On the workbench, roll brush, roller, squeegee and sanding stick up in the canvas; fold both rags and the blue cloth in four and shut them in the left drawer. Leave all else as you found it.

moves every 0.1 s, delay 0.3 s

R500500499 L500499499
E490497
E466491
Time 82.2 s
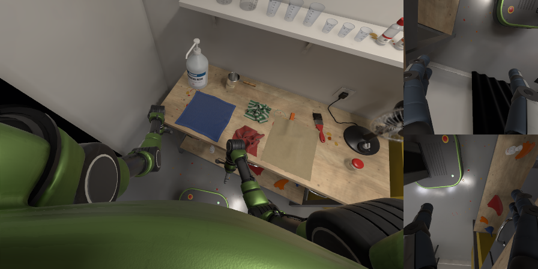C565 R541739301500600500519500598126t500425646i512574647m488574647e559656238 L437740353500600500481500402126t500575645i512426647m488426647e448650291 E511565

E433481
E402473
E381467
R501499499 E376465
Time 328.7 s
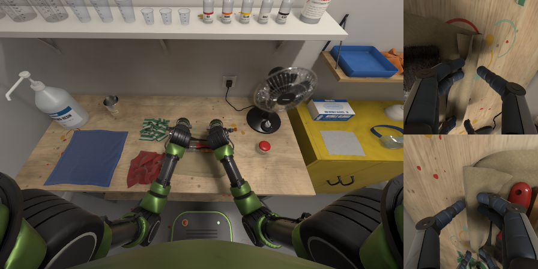C558 R520685368500593537496537407019t500481645i512518646m488518647e554658253 L479685370500593537497463593020t500519645i512482647m488482646e450658253 E500558

R500507510 L500507509
R500507510 L500507510
R500505510 L500505510
R500504509 L500505509
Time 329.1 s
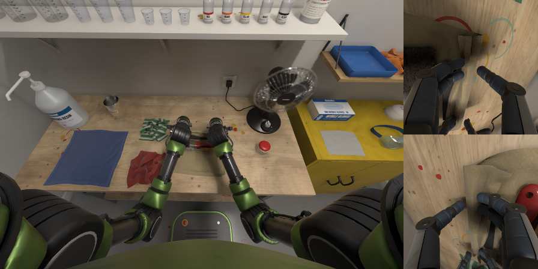C558 R520687372500593537496537407019t500481645i512518646m488518647e553657256 L479687374500593537497463593020t500519645i512482647m488482646e451657256 E500558

R500504507 L500504507m500498502
R500504506 L500504506
Ri500501501m500502501 Lm500496503
Ri500502502 Lm500495503
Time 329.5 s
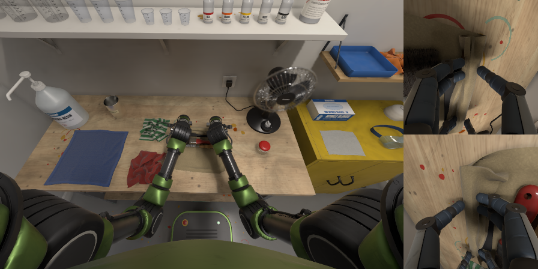C558 R520688376500593537496537407018t500481645i512517646m488517646e552657260 L479689378500593538497462593019t500519645i512482647m488484645e452657260 E500558

Rm500503501 Lm500493503
Ri500503502m500504501 Lm500492503
R501503500i500504502m500504502 Lm500491503
Rm500505502 Lm500491504
Ri500505502 Lm500490504
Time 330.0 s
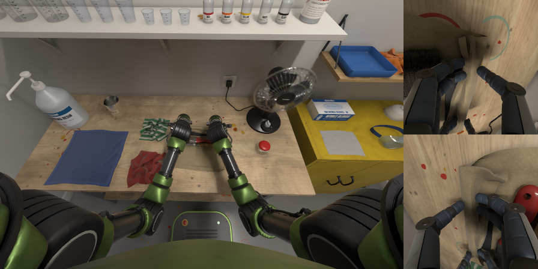C558 R520689377500593537496537407017t500481645i512516646m488516646e551657261 L479689379500593538497463593018t500519645i512482647m488486645e452657261 E500558

R501502500m500505502 L501502500m500489504
R501496501i500505502m500506502 L501496501m500489504
R501489502i500505502 L501489502m500488504
R501483503i500505502 L501483502
R501478503i500502501m500501500 L500479502m500492502
R500477502i500498499m500497499 L500477502m500501499
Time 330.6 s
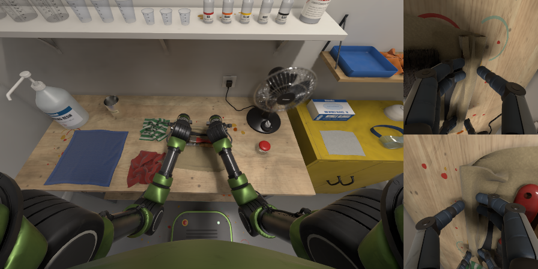C558 R520688377500593537496537407019t500481645i512517646m488517647e551657261 L479688379500593538497462593019t500519645i512482647m488484646e453657261 E500558

R500478501i500497499 L500478501m500506498
R500485501 L500485501m500507497
Ri500498499 Lm500505498
L500497500
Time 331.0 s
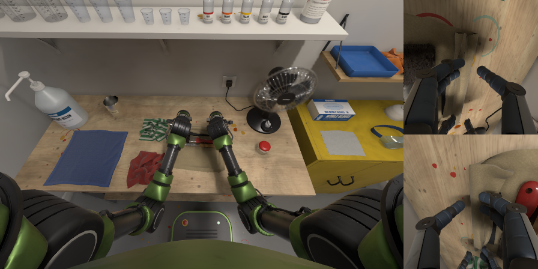C558 R520682378500593537496537407022t500481645i512521648m488521648e550656262 L479682380500593537497463593024t500519645i512482647m488474649e453656262 E500558

hold
hold
R501500497498500500500t500504500i500496500m500495500 L500500497498500500500t500496500i500504500m500504500
R502500495495500500500t500507498i500494499m500493498 L499500496495500500500t500496499i500503499m500503499
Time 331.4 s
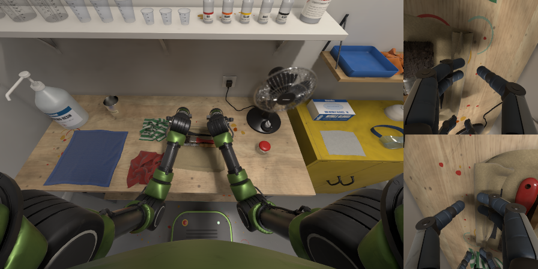C558 R520678378500593537496537407020t500481645i512518647m488519647e550656264 L479678380500593537497463593020t500519645i512482647m488481647e454656264 E500558

R502501494491500500500t500502500i500497500m500496500 L499501496491500500500t500486494i500511496m500511496
R503503493488500500500t500508497i500494498m500493498 L499503495488500500500t500497499i500503499m500502499
R502507494487500500500t500516493i500487495m500487495 L499506495486500500500t500490496i500509497m500508497
R502509495487500500500t500498501i500501500m500502500 L499508495486500500500t500506503i500497502m500497502
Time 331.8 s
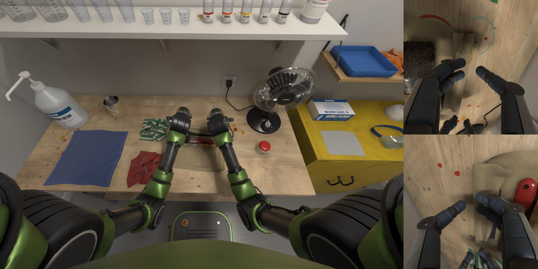C558 R520678378500594535496535406013t500485645i512515646m488515647e550656264 L479678380500594535497465594015t500516645i512484647m488484646e454656265 E500558

R501513496489500500500i500505502m500506502 L500512496489500500500t500498500i500502500m500503500
R501515497491500500500 L500515497492500500500t500507503i500495502m500496502
R500516497494500500500 L500516497495500500500
R500514497496500500500 L500514498496500500500
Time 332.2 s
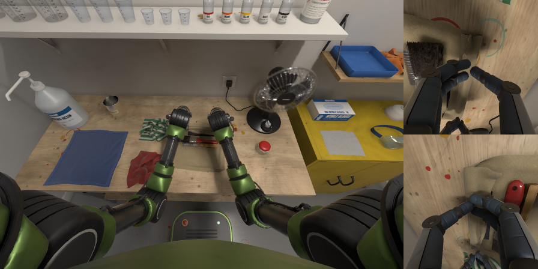C558 R521681375500598521496521402000t500495641i512507644m488506644e549655269 L479681378500598520497480598001t500508642i512491644m488490644e455654270 E500558

R500511498 L500511498t500502501i500498501
R500507499499500500500 L500508499498500500500m500499501
R500504499499500500500
hold
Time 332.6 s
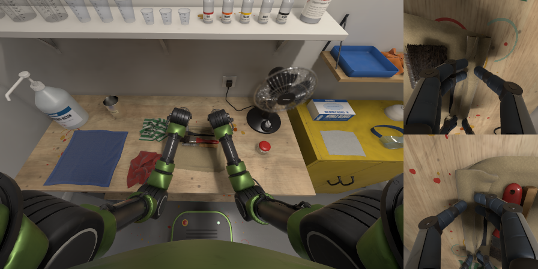C558 R521686374500599512496512401011t500485645i512514646m488514646e548654271 L479686377500599512497488599010t500514645i512487646m488487646e455654272 E500558

hold
hold
Rt500501501
hold
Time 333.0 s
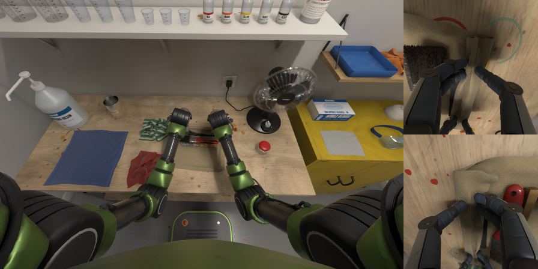C558 R521688375500599511496511401012t500484645i512514646m488514646e548654272 L479688378500599511497489599012t500515645i512486647m488486647e455653273 E500558

R500501498 L500501498
R500500498 L500500498
R500499501 L500499501
R500499505 L500498505
R500499509 L500498509
R500498512 L500498512
R500498513 L500498513
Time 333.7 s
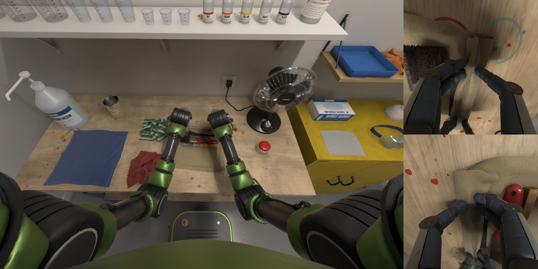C558 R521687375500599511496511401011t500485646i512514646m488514646e548654272 L479687378500599511497489599012t500515645i512486647m488486647e456653273 E500558

R500498513 L500498513
R501499513 L500499513
R501500513 L500500513
R500502513 L500502513m500501500
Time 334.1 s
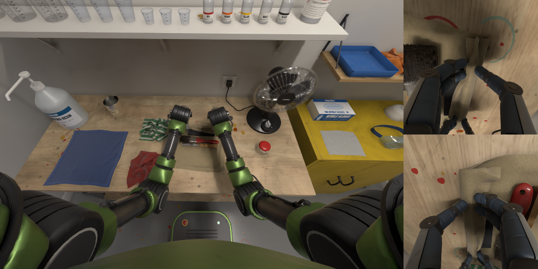C558 R521687379500599510496510401011t500485646i512514646m488514646e547652275 L479687381500599510497490599012t500515645i512486647m488486647e456652277 E500558

R500505513 L500505513
R500507512 L500506512
R500508511 L500508511
R500507510 L500507510m500501499
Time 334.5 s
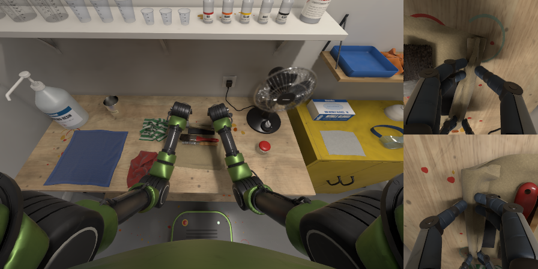C558 R521687384500599510496510401011t500485646i512514646m488514646e546651280 L479687386500599510497490599013t500515645i512486647m488485647e457650281 E500558

R500507510t500499499 L500507510m500502499
R500508508 L500507508
Rm500499500 L500507505m500504499
Lt500502501
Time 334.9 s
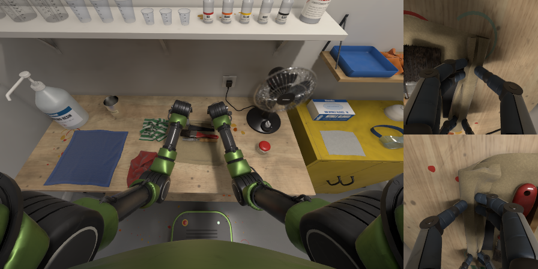C558 R521689388500599511496511401011t500486646i512515646m488515647e546649284 L479689391500599511497489599012t500514645i512486647m488484647e458649285 E500558

Rt500504499i500496499m500497499
Rt500510496i500491497m500492497 Lm500505499
Rt500517493i500486495m500487496 Lt500503502
Rt500513495i500489496m500490497 Lm500506499
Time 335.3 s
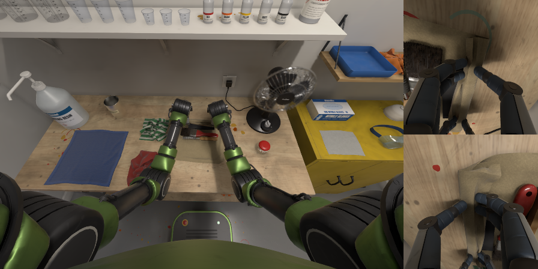C558 R521689391500599511496511401012t500485645i512515646m488514646e545648286 L479689394500599511497489599012t500514645i512486647m488484647e458648288 E500558

Rt500507498i500492497m500493498
Rt500502500i500496499m500496499 Lt500503502m500506499
Rt500501500i500497499m500497499 Lm500506499
R500506500 Lm500506499
